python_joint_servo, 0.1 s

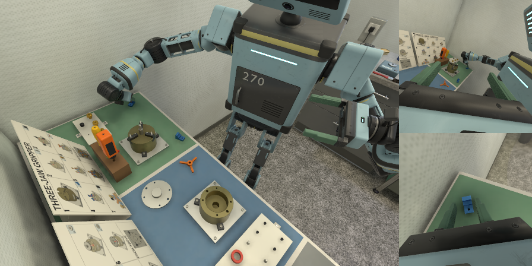R joints 46 67 -50 69 58 -114 -25, 275 -643 50, -65 -25 -72, -36 93 0, 42. L joints 32 48 6 129 -58 64 -16, 340 187 418, 16 -99 -7, -96 -17 23, 110. Torso joints 510. Base. Camera 854 134 771, -60 -33 -73, -53 84 5
right.servo_j([0.809, 1.163, -0.877, 1.204, 1.017, -1.995, -0.435])
right.gripper.move(0.042)
left.servo_j([0.555, 0.830, 0.109, 2.258, -1.017, 1.119, -0.286])
left.gripper.move(0.110)
torso.move(0.510)
base.move(0.000, 0.000, 0.000)

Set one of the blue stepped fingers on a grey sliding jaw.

right.servo_j([0.785, 1.165, -0.876, 1.204, 1.022, -1.971, -0.428])
left.servo_j([0.556, 0.830, 0.109, 2.259, -1.017, 1.118, -0.286])
base.move(0.000, 0.000, -0.001)
